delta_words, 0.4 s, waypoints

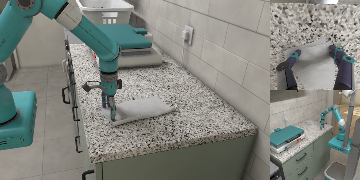R -74 468 737, 1 100 0, -34 0 94, 71, tips 0 -43 122, 10 42 123, -10 43 123. Camera 747, 2 46 89, 100 -4 0

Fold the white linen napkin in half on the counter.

R left 2 down 2 near 1 tipnear 1 ccw 2 close 1t500500500i500500500m500500501
